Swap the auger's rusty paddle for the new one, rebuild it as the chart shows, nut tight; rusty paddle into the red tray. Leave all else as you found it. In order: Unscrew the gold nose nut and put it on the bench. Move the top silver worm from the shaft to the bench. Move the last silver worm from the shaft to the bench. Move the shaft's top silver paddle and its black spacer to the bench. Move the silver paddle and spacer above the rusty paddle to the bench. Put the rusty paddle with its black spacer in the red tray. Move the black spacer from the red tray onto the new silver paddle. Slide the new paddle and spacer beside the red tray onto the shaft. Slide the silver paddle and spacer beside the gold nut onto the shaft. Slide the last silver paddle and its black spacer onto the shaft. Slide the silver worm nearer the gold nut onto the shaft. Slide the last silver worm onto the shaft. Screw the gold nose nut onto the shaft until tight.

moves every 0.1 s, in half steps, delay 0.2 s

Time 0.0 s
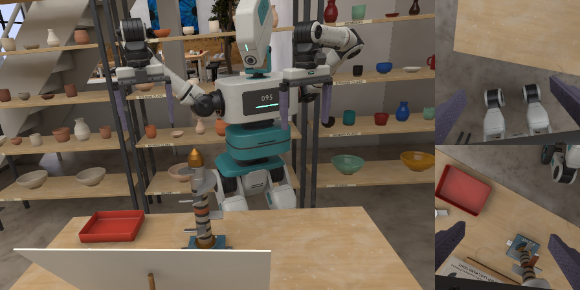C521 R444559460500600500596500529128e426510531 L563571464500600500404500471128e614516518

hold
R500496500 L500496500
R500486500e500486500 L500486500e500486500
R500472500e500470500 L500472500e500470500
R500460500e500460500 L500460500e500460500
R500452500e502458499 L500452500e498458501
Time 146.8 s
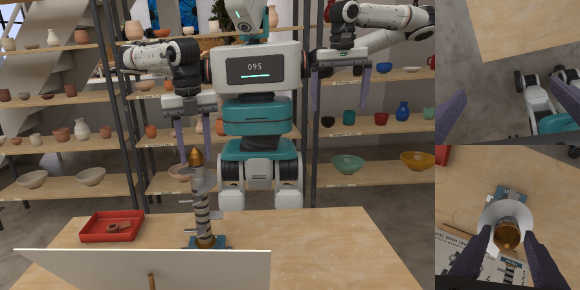C521 R481574421500600500597500526051e435512480 L588560466500600500401500513128e657504492

R500500500500384500500e499508498
R500500500500384500500
R500500500498384501500
R500502500498384501500e501506497
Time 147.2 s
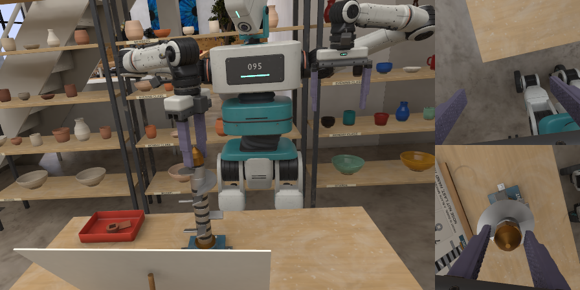C521 R481574421500600500541500591051e435514480 L588560466500600500401500513128e657504492

R500500500500384500500
R500500500500392500500
R500500500500408500478e500502500
R500500500500446500500
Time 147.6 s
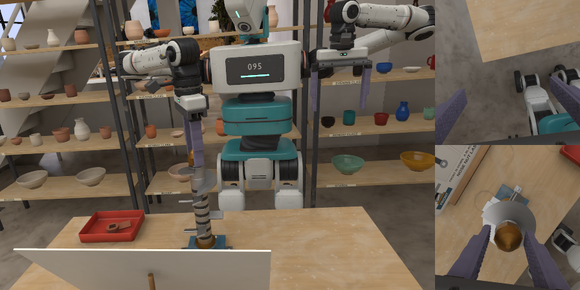C521 R481574421500600500446500584051e435517479 L588560466500600500401500513128e657504492

R500498500500482500500
R500500500
R500500500500500500500
hold
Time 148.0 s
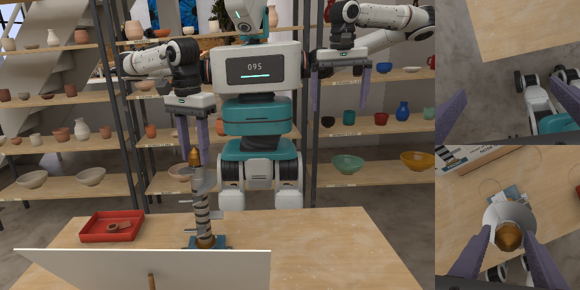C521 R481574421500600500421500562040e435516479 L588560466500600500401500513128e657504492

R501500497500506500500
R501500497500540500500
R501500497498578501500
R501500497498602501500e499492503
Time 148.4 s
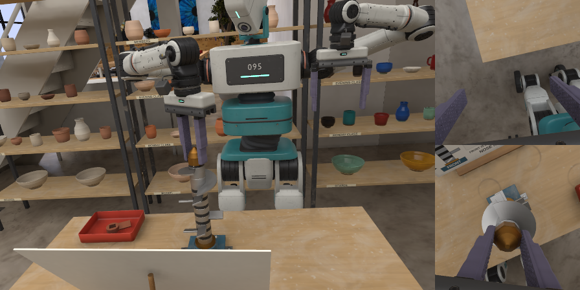C521 R481574421500600500422500563038e435516479 L588560466500600500401500513128e657504492

R501502497500614500500
R501502497500618500500
R501502497500618500500e503488501
R501502497500618500500
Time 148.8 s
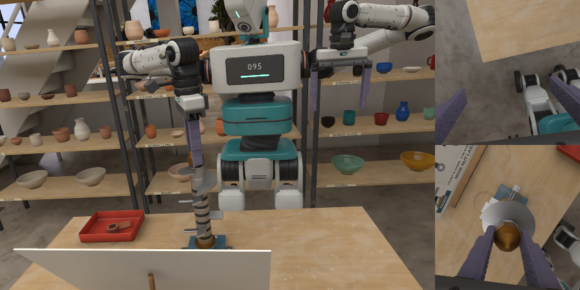C521 R481574421500600500481500598038e435516479 L588560466500600500401500513128e657504492

R501502497500618500500
R501502497500618500500e503490501
R501502497500618500500
R501502497500618500500
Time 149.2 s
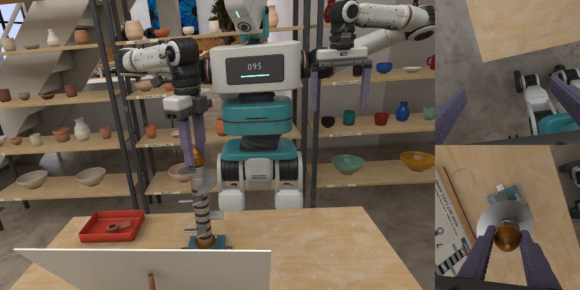C521 R481574421500600500572500569038e435513480 L588560466500600500401500513128e657504492

R501502497500618500500e502486503
R501502497500618500500
R502502499500618500500
R502502499500618500500e505486501
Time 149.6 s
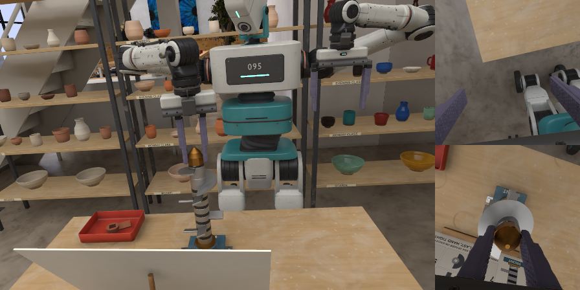C521 R481575421500600500599500488038e435511480 L588560466500600500401500513128e657504492

R502502499500618500500
R502502499500618500500
R502502499500618500500
R502502499500616500500e505486501
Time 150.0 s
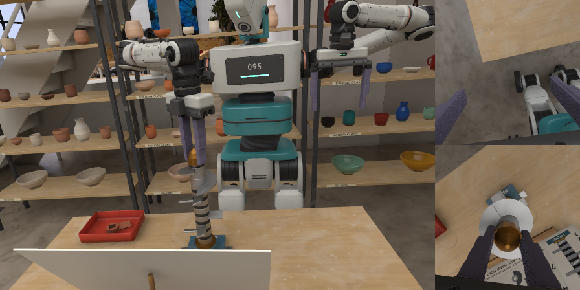C521 R481575421500600500553500415038e436509481 L588560466500600500401500513128e657504492

R502502499500614500500
R502502499500608500500e507484503
R502502499500592500513
R502500499500554500500
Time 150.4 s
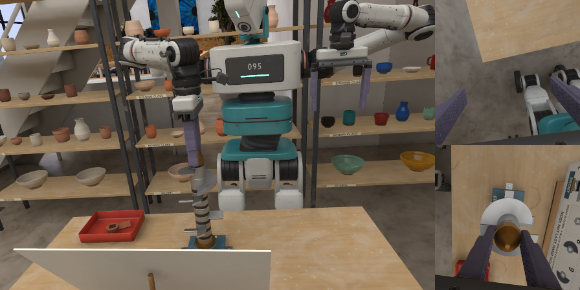C521 R481575421500600500478500402038e436507481 L588560466500600500401500513128e657504492

R502500499500520500500
hold
hold
hold
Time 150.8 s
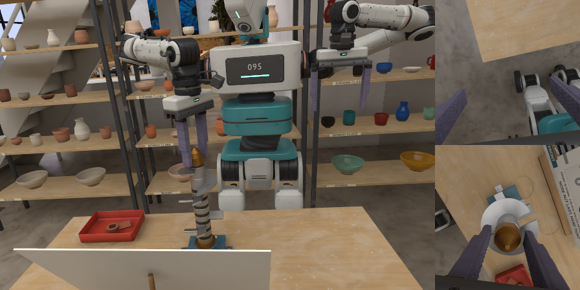C521 R481575421500600500438500421051e437505482 L588560466500600500401500513128e657504492

R499502498500464500500
R499502498500428500500
R498500501500404500500e496508498
R498500501500390500500
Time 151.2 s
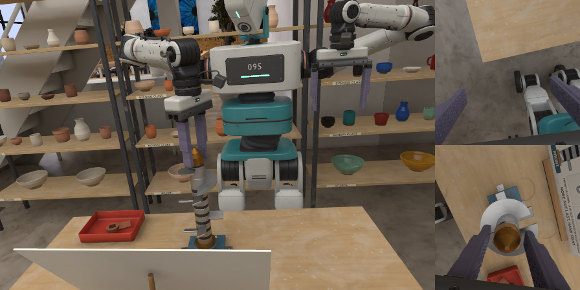C521 R481575421500600500454500411051e437505481 L588560466500600500401500513128e657504492

R500500500500386500500
R500500500500384500500e498510497
R500500500500384500500
R500500500500384500500
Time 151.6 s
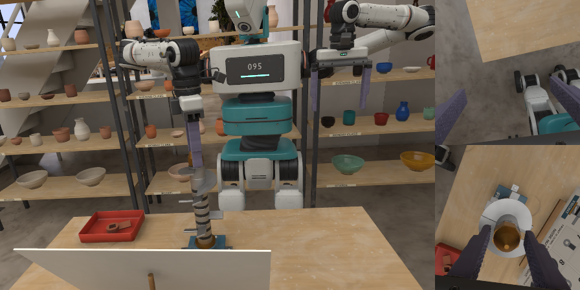C521 R481575421500600500534500406051e436508481 L588560466500600500401500513128e657504492

R500502500501384502500e501510497
R500502500501384502500
R500498500500384500500
R500500500500384500500e499508498
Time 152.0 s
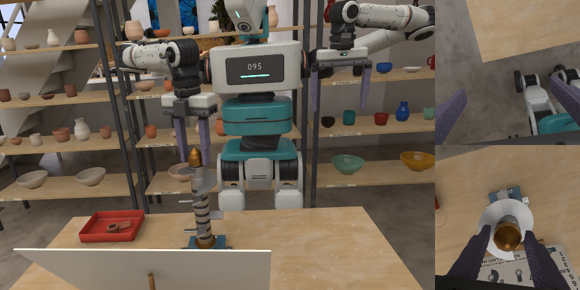C521 R481575421500600500597500477051e435511480 L588560466500600500401500513128e657504492

R500500500500384500500
R500500500500384500500
R500500500500384500500e499506498
R500500500498384501500
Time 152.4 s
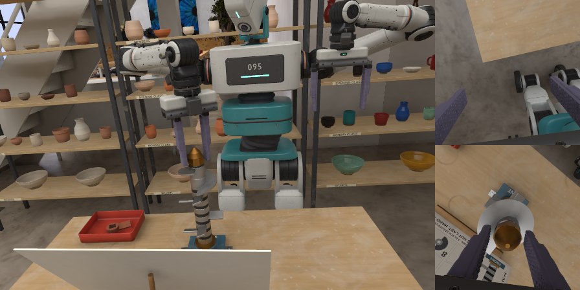C521 R481575421500600500585500552051e435513480 L588560466500600500401500513128e657504492

R500500500498384501500
R500502500500384500500e501506497
R499500498500384500500
R500500500500384500500
